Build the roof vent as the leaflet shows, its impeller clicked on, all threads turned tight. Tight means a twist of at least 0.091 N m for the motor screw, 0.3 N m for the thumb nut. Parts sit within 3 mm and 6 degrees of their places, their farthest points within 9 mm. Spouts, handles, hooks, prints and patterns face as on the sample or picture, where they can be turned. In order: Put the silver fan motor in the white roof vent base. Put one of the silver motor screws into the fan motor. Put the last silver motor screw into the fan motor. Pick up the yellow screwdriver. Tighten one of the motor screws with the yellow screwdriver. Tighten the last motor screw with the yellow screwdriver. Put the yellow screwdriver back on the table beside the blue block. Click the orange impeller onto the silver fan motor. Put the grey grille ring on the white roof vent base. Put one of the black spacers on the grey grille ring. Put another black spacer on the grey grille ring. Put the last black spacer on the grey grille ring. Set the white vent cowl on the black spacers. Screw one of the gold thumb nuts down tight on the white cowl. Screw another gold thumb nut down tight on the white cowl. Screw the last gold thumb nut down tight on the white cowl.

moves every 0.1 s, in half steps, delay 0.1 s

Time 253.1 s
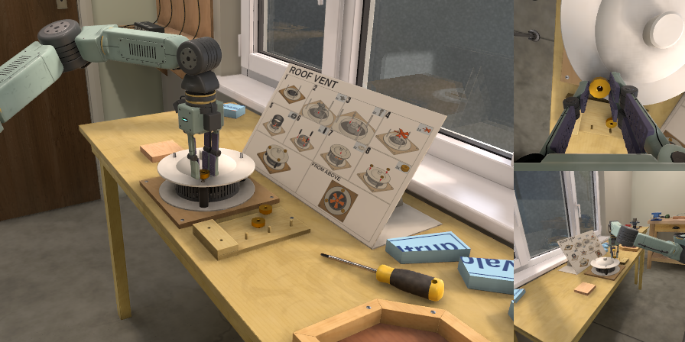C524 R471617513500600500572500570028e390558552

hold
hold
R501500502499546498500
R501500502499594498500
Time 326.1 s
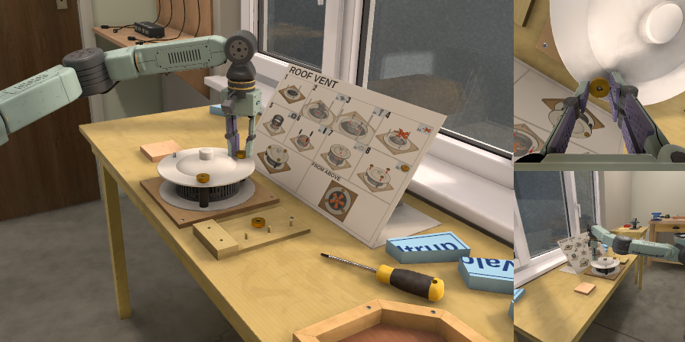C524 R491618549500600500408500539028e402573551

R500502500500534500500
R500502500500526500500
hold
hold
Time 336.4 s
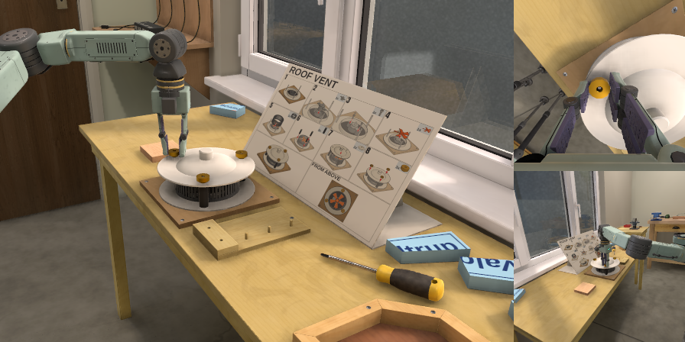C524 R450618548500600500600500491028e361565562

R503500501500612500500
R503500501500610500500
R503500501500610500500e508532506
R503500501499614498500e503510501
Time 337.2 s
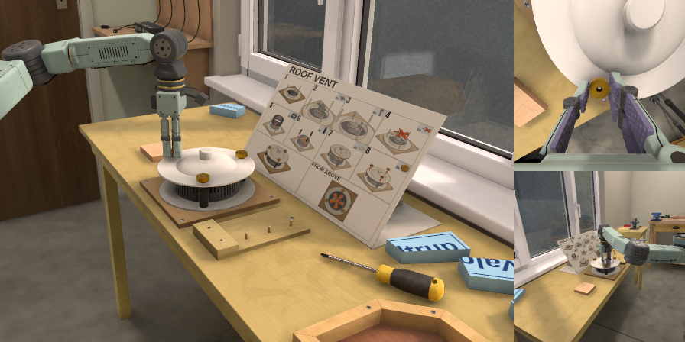C524 R450618548500600500482500402028e362572564

R503500501500614500500
R503500501500614500500
R503500501499614498500e501506502
R502500499499610498500e497482497
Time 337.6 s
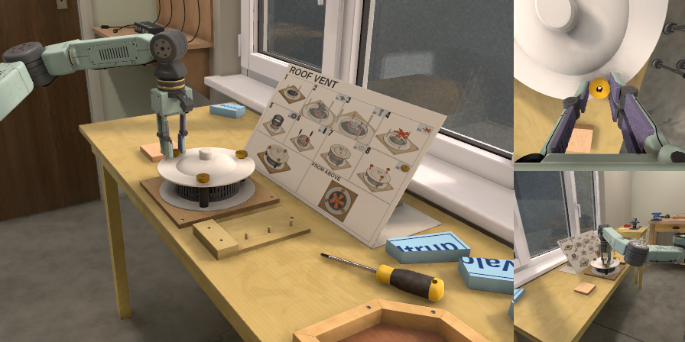C524 R450618548500600500415500448028e362573564

R502500499500610500500
R502500499502612499500
R502500499499612498500e500500500
R502500499500612500500e499490498
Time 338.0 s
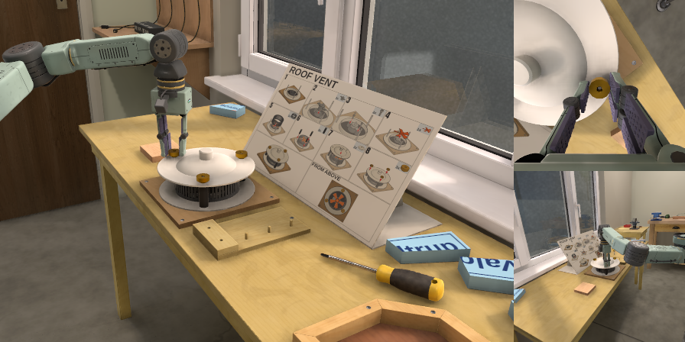C524 R450618548500600500404500528028e362573564

R502500499500610500500
R500500500499612498500
R500500500499612498500
R500500500500604500500
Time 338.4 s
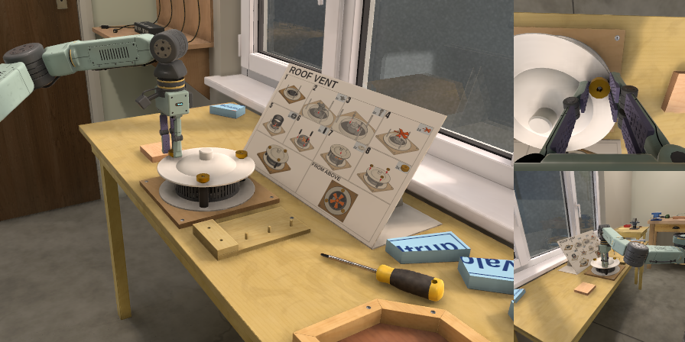C524 R450618548500600500456500590028e362574564

R502500499500566500500
hold
hold
hold
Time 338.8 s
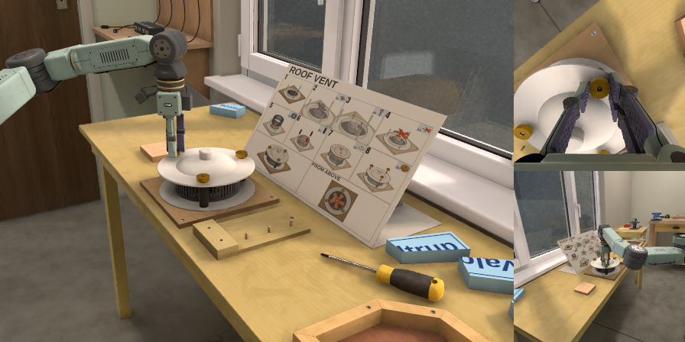C524 R450618548500600500505500600028e363577564

R500500500500500500510
R500500500500500500508
hold
hold
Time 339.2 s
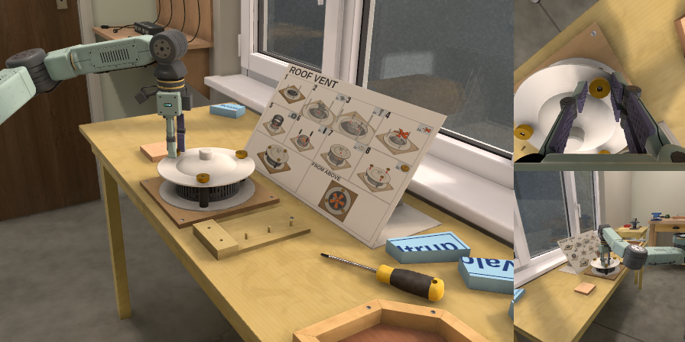C524 R450618548500600500505500600036e363577564

R500498500500476500500
R503498501500434500500
R503498501500406500500
R500500500500398500500
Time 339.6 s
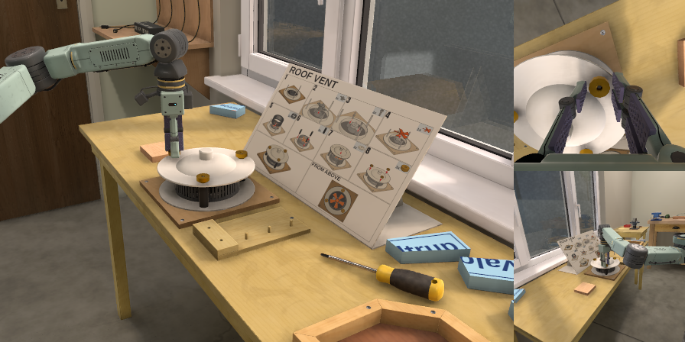C524 R450618548500600500473500596036e363575564

R498500501500396500500
R500500500500392500500
R500500500500394500500
R500500500500394500500e494470494
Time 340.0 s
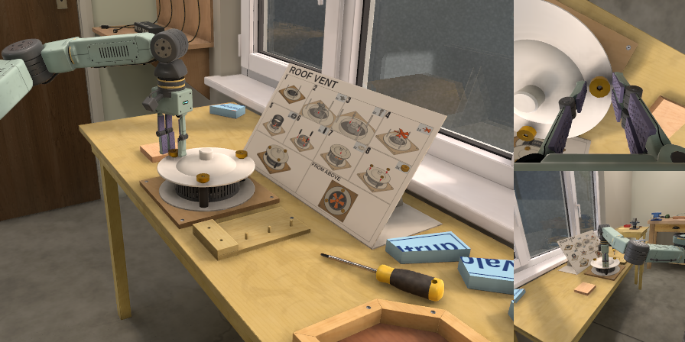C524 R450618548499600500412500548036e362571563

R500500500500396500500
R500498500500396500500
R500500500500396500500
R500500500502396499500
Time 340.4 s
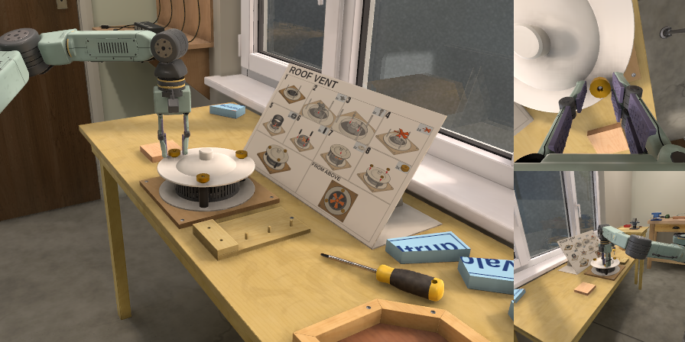C524 R450618548499600500404499472036e361565562

R500500500502398499500
R500500500500396500500e496484495
R500500500499396498500e498502501
R499500503500394500500
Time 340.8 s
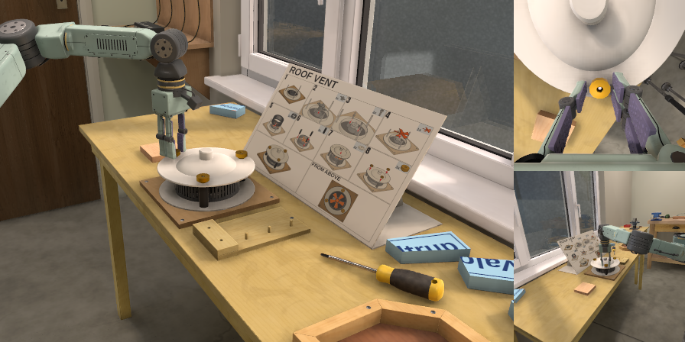C524 R450618548500600500452500412036e361559560

R498500501500396500500e500502500
R500498500500396500500e501506502
R500500500500394500500
R500500500500396500500e503504501
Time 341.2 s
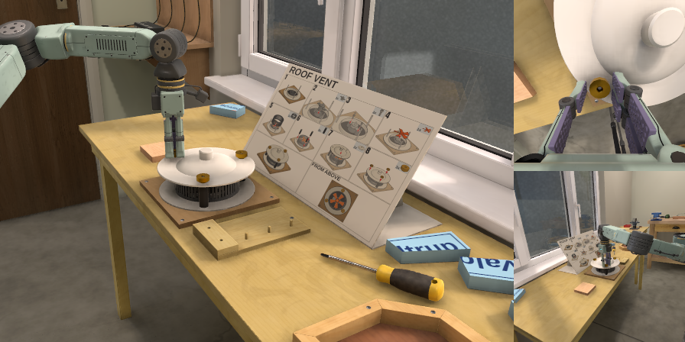C524 R450618548500600500529500404036e360560560

R499500498500396500500
R500502500500396500500e500500500
R500498500500394500500e501506502
R500500500500394500500
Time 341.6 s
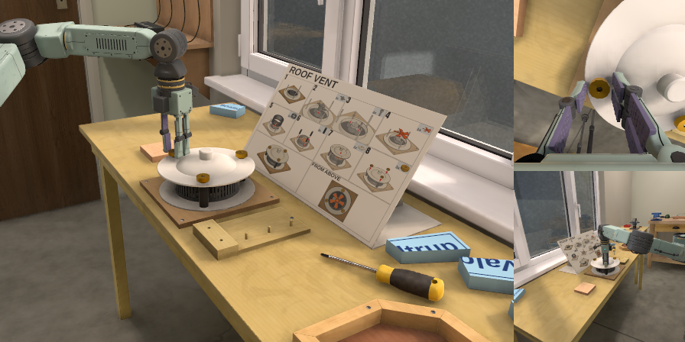C524 R450618548500600500583500444036e360559560

R500500500500396500500e500500500
R499500498500396500500e501506502
R500502500500394500500
R500500500500394500500e502498499
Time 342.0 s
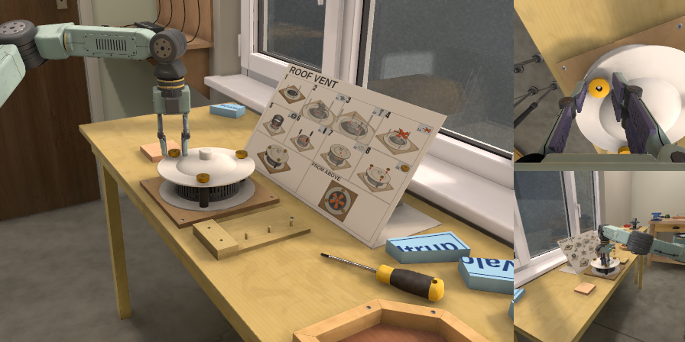C524 R450618548500600500596500529036e360560560

R500498500500394500500e501504502
R500500500500396500500
R500500500500418500500
R500500500500458500500
